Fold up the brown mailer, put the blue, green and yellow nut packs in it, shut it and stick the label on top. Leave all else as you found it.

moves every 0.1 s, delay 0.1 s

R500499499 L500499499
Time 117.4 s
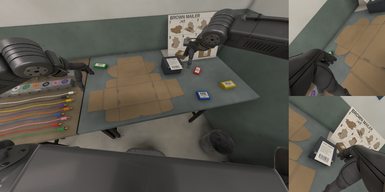C556 R555575356500600500510500600081t513490603i518589604m503590605r489590602l476588586e609528281 L438579325500600500490500400081t513510603i518411604m503410605r489410602l476412586e374552261 E505556

R500500499 L500500499
hold
Re500497501 Le500495499
Re500495501 Le500491498
Re501493502 Le499487497
Re501492502 Le499485497
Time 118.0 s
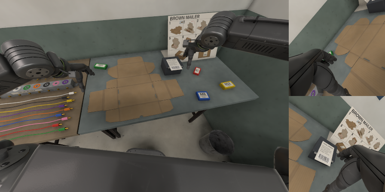C556 R555577356500600500510500600081t513490603i518589604m503590605r489590602l476588586e609529281 L438581325500600500491500400081t513510603i518411604m503410605r489410602l476412586e374552260 E505556

Re501490503 Le499483497
Re500489503 Le499481497
Re500487503 Le500479498
Re500487503 Le500478498
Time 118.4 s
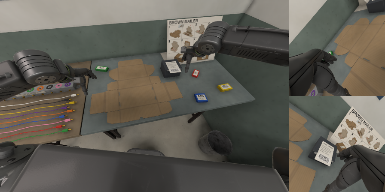C556 R555583356500600500510500600081t513490603i518589604m503590605r489590602l476588586e609532282 L438587325500600500490500400081t513510603i518411604m503410605r489410602l476412586e373552259 E505556

Re500486504 Le500478499
Re500486504 Le500478500
Re499485504 Le500479501
Re499486504 Le500481501
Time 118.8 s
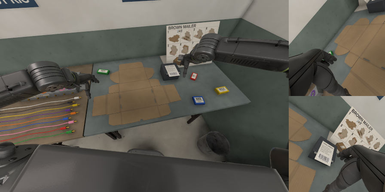C556 R555591356500600500510500600081t513490603i518589604m503590605r489590602l476588586e609535283 L438595325500600500491500400081t513510603i518411604m503410605r489410602l476412586e373552258 E505556

R501500499e499487504 Le501483502
Re499488504 Le501484502
Re499487504 Le501484502
Re498486504 Le501484503
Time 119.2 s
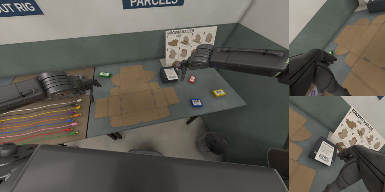C556 R555600356500600500510500600081t513490603i518589604m503590605r489590602l476588586e609538284 L438604325500600500490500400081t513510603i518411604m503410605r489410602l476412586e373553258 E505556

Re498487504 Le502486502
Re498487504 Le501486503
R500499498e498488504 Le502487502
Re497487504 Le502487503
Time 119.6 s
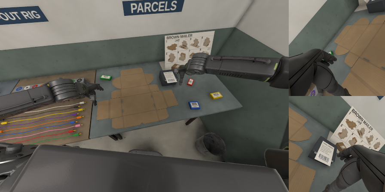C556 R555608356500600500510500600081t513490603i518589604m503590605r489590602l476588586e609542285 L438611325500600500491500400081t513510603i518411604m503410605r489410602l476412586e374557259 E505556

Re497488504 Le502488503
Re497489504 Le502489502
Re498491503 Le502491502
L501499498
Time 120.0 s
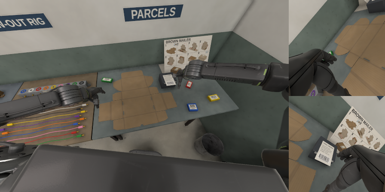C556 R555615356500600500510500600081t513490603i518589604m503590605r489590602l476588586e608546286 L438619325500600500491500400081t513510603i518411604m503410605r489410602l476412586e374560260 E505556

Re498495502 Le501496501
hold
R501498499
hold
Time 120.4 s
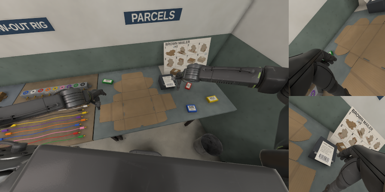C556 R555619356500600500510500600081t513490603i518589604m503590605r489590602l476588586e608547287 L438623325500600500491500400081t513510603i518411604m503410605r489410602l476412586e374561260 E505556

hold
B500499502
B500497513
B501493530
B502489548
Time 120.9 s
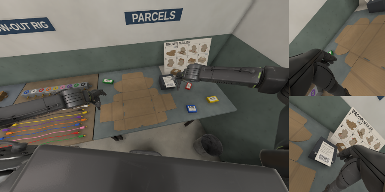C556 R555619356500600500510500600081t513490603i518589604m503590605r489590602l476588586e608547287 L438623325500600500491500400081t513510603i518411604m503410605r489410602l476412586e375561260 E505556

B502487559
B502486564
B502486561
B502488552
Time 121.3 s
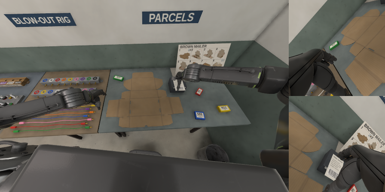C556 R555619356500600500510500600081t513490603i518589604m503590605r489590602l476588586e608547287 L438623325500600500491500400081t513510603i518411604m503410605r489410602l476412586e374561260 E505556

B501492537
B500496519
hold
hold
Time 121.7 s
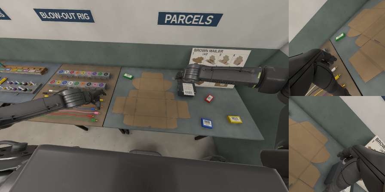C556 R555619356500600500510500600081t513490603i518589604m503590605r489590602l476588586e607547287 L438623325500600500491500400081t513510603i518411604m503410605r489410602l476412586e374561260 E505556

hold
hold
E499500
E486502
E461505
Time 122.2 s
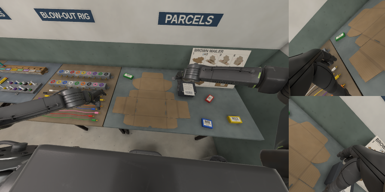C556 R555619356500600500510500600081t513490603i518589604m503590605r489590602l476588586e608547287 L438623325500600500491500400081t513510603i518411604m503410605r489410602l476412586e374561260 E505556

E434508
E421509
E432508
hold
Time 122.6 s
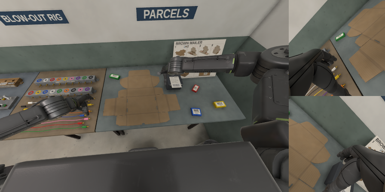C557 R528619365500600500488500599081t513490603i518589604m503590605r489590602l476588586e594547309 L420622310500600500512500401081t513510603i518411604m503410605r489410602l476412586e372561233 E493557

hold
hold
hold
hold
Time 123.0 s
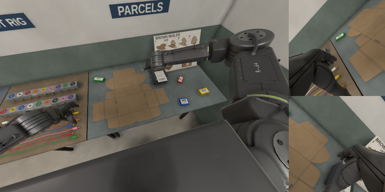C558 R508618368500600500474500597081t513490603i518589604m503590605r489590602l476588586e582547322 L410622298500600500526500404081t513510603i518411604m503410605r489410602l476412586e373561214 E484558

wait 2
R500500498
R498502495499498500500
R495506489497495501500e502510500
R490510480495491502500e504519498
R487514471492487503500e507529496
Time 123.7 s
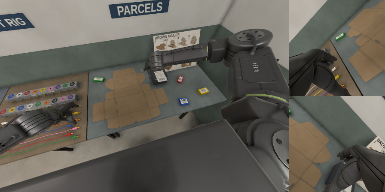C558 R508619367500600499472501596081t513490603i518589604m503590605r489590602l476588586e582547322 L410622298500600500526500404081t513510603i518411604m503410605r489410602l476412586e373561214 E484558

R484516463491483504500e510536493
R484516459490480506500e512543489
R487515456491478507500e516546484
R492512456493477509500e519548478
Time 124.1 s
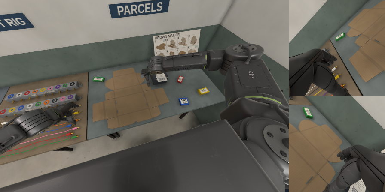C558 R501625354497599487452510587081t513490603i518589604m503590605r489590602l476588586e586562319 L410622298500600500526500404081t513510603i518411604m503410605r489410602l476412586e373561214 E484558

R498509459495476510500e522548472
R505505463498476510500e525547466
R513503468502478510500e526541462
R521501474505479509500e528535458
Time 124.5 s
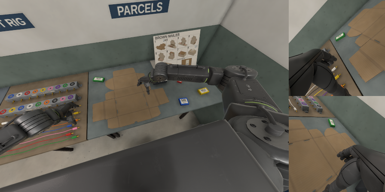C558 R500628342492598480432509572081t513490603i518589604m503590605r489590602l476588586e592574312 L410622298500600500526500404081t513510603i518411604m503410605r489410602l476412586e373561214 E484558

R527500479508481507500e528528457
R531499483510483505500e527521457
R534499486512484503500e526514459
R534499489513486502500e524508462
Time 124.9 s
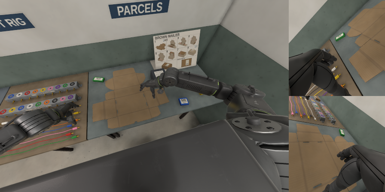C558 R507628334487598486416497555081t513490603i518589604m503590605r489590602l476588586e601585297 L409622298500600500526500404081t513510603i518411604m503410605r489410602l476412586e373561215 E484558

R531498491513487500500e521504467
R527498492511489499500e516501473
R522498494509491498500e513499479
R516498496507494498500e509498485
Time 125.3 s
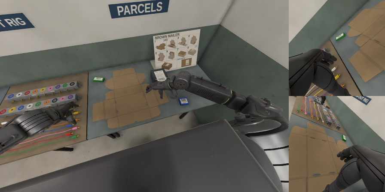C558 R518627331487599498409489540081t513490603i518589604m503590605r489590602l476588586e609586286 L409622298500600500526500404081t513510603i518411604m503410605r489410602l476412586e373561215 E484558

R510498497505496499500e505499491
R505499498
hold
hold
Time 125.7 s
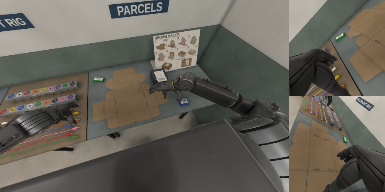C558 R522627331488599504407488534081t513490603i518589604m503590605r489590602l476588586e611586281 L409622298500600500526500404081t513510603i518411604m503410605r489410602l476412586e373561215 E484558

hold
hold
hold
R501499498
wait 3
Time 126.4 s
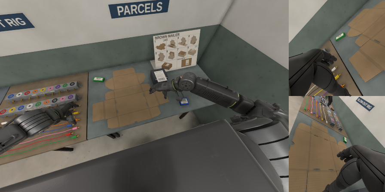C558 R522627330488599504407488534081t513490603i518589604m503590605r489590602l476588586e611586281 L409622298500600500526500404081t513510603i518411604m503410605r489410602l476412586e373561215 E484558

hold
L502500500500501500500
L506503504500504500500
L513507512499509500500
L523512521499516501500e507538520
L535516530498522501500e513554528
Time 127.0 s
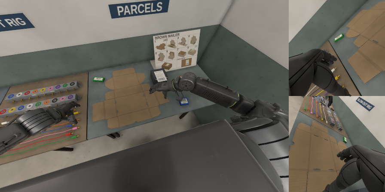C558 R522627330488599504407488534081t513490603i518589604m503590605r489590602l476588586e611586281 L411623300500600500522500403081t513510603i518411604m503410605r489410602l476412586e373563216 E484558

L546518536499528501500e522564535
L557518540500532499500e531568540
L565515540502535499500e539567542
L569511538504536498500e546562542
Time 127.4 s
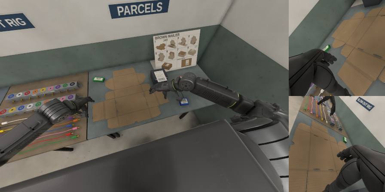C558 R522627330489599504407488534081t513490603i518589604m503590605r489590602l476588586e611586281 L427630313499600498488497401081t513510603i518411604m503410605r489410602l476412586e383589231 E484558

L568506534506534497500e548554538
L561502528506530497500e546543533
L549500520506523497500e539532525
L534498512505515498500e528520516
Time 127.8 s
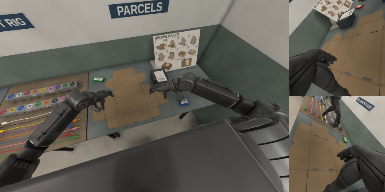C558 R522627330488599504407488534081t513490603i518589604m503590605r489590602l476588586e611585281 L449632324502600503451503413081t513510603i518411604m503410605r489410602l476412586e398605242 E484558

L518498505
L507499501502503499500
hold
hold
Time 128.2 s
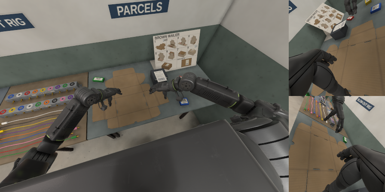C558 R522627330488599504407488534081t513490603i518589604m503590605r489590602l476588586e611585281 L456632326504600506443507418081t513510603i518411604m503410605r489410602l476412586e402607244 E484558

L499499499500500500500
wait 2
Ri499500500m500490501r500495501l500499500
Ri497500500m500463490r500472498l501485506 L500500499
Ri496500500m501451469r501448478l504459500
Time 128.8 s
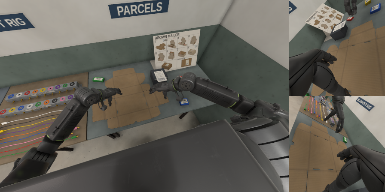C558 R522627330488599504407488534081t513490603i517589604m503583606r489586603l477586586e611585281 L456632327504600506443507418081t513510603i518411604m503410605r489410602l476412586e402607244 E484558

Ri496500500m502463462r502454460l506448479
Rm501484471r501475459l504464462
Rr501494477l501486466
Rm500498494r501499493l500500482
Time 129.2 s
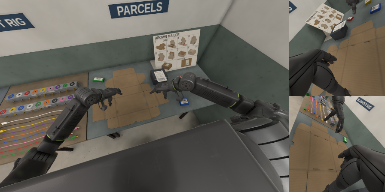C558 R522627330488599504407488534061t513490603i513588604m505538569r491534566l482533568e611585281 L456632327504600506443507418081t513510603i518411604m503410605r489410602l476412586e402607244 E484558

Rm500500496r500500496l501500494
R500505495t500505501i500495501l501500498 L503508501
R502517486t500509500i500490496 L509526507498500501500
R504529479t500511496i500488491r500500499 L515544512497500502500
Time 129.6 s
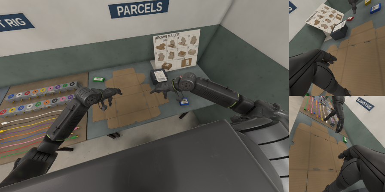C558 R522628330488599504407488534056t513492604i513584606m505537562r492534556l482533550e612586280 L456633327504600506443507418081t513510603i518411604m503410605r489410602l476412586e403608245 E484558

R506538478t500513489i500491488 L518554515497500503500
R507542482t500512487i500491489 L517549513497500502500
R507545489t500510490i500497494 L511532508
R505539495t500504495i501496497
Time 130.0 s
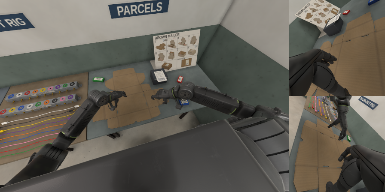C558 R524639324488599504407488534034t513507595i513571594m505537562r492534556l482533550e612587276 L461648331502600502443502418081t513510603i518411604m503410605r489410602l476412586e410611248 E484558

R503525498t500503499i500497500
Rt500502500i501494499r500500499l500500499
Rt500501500i500499500l500501500
hold
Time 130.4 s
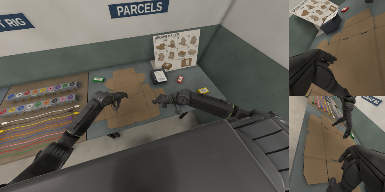C558 R525649323488599504407488534026t513513591i513565591m505537562r492534556l482533550e611590273 L463652332501600501443502418081t513510603i518411604m503410605r489410602l476412586e412612248 E484558

hold
hold
Rl500499500
R499498499 L499499498
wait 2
R499499499 L499499499
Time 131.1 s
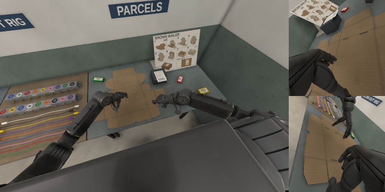C558 R525649323488599504407488534026t513513590i513566591m505537562r492534555l482533550e611590274 L462652332501600501443502418081t513510603i518411604m503410605r489410602l476412586e411612248 E484558

hold
hold
R500509499 L500511499
R501518500 L500522499
R502525500 L501528499
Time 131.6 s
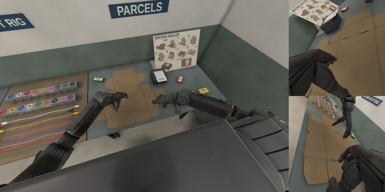C558 R525651323488599504407488534026t513513590i513566591m505537562r492534555l482532550e611591273 L462655332501600501443502418081t513510603i518411604m503410605r489410602l476412586e412613248 E484558

R503524500 L500525499
R502517500 L500521499
R501509499 L500517498
hold
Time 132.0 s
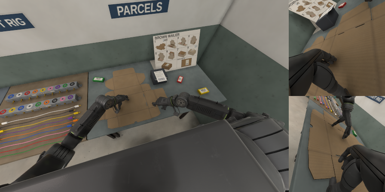C558 R526658323488599504407487533026t513513590i513566591m505537562r492534555l482532550e609593273 L462662333502600502443502418081t513511603i518411604m503411605r489410602l476412586e414614247 E484558

L499508498
L499507499499500501500
hold
hold
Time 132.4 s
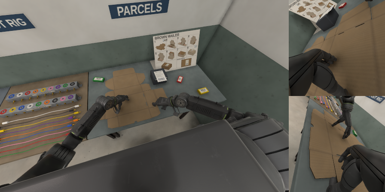C558 R526658324488599504407488534026t513513590i513566591m505537562r492534555l482532550e609594274 L462662333502600503443503418081t512511603i518411604m503411604r489410602l476412586e414614248 E484558

L499507498m501499502
hold
hold
R500500501 Lt501499500
hold
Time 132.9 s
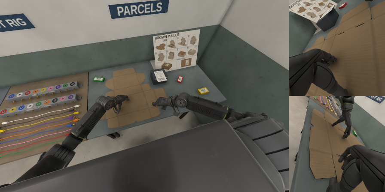C558 R526658324488599504407488534026t513513590i513566591m505537562r492534555l482532550e609594274 L462662333502600503443504418081t512511603i518411604m503410605r489410602l476412586e414614248 E484558

hold
hold
Lt501498501
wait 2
R500507501
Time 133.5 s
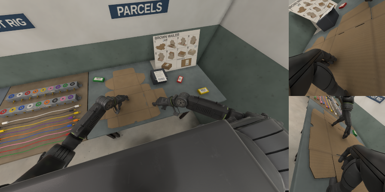C558 R526658324488599504407488534026t513513590i513566591m505537562r492534555l482532550e609594274 L462662333502600503443504418081t512511603i518411604m503410605r489410602l476412586e414614248 E484558

R500513501
R500520501
R500522500 Lt501498500
R497517500
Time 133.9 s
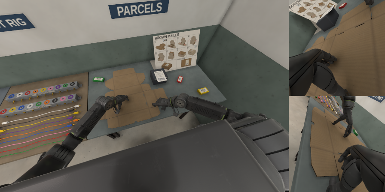C558 R526662324488599504407487534026t513513590i513566591m505537562r492534555l482532550e608595274 L462662333502600503443504418081t512511603i518411604m503410605r489410602l476412586e414614248 E484558

R493509499 Lm500499501
R491503498 Lt502497501
R490502498 Lt502497501
R492501498 Lt502496501
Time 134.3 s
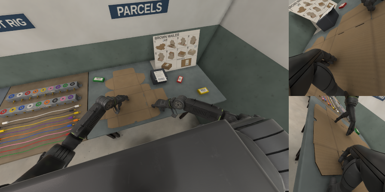C558 R524665324489599504407488534026t512513590i513566591m505537562r492534555l482532550e605598274 L462662333502600503443504418081t512511603i518411604m503410605r489410602l476412586e414614248 E484558

R495500499 Lt502495501
R497494499t502501500 Lt503495501
R497486500t503501500 Lt503494501
R493475499500504500500 Lt503495501m501500501
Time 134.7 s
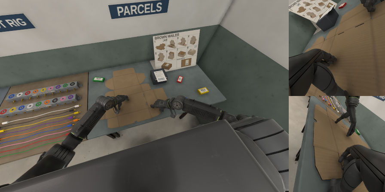C558 R523665324489599504407488533027t511512591i513566591m505537562r492534555l482532550e605599273 L462662333501600503443503418081t512510603i518411604m503410605r489410602l476412586e414614248 E484558

R487467498500508500500t504502499 Lt502496501
R477465495499511500500 Lt502497500
R468467493499511500500t505503499
R459475491500511501500t506503499 Lt502496501
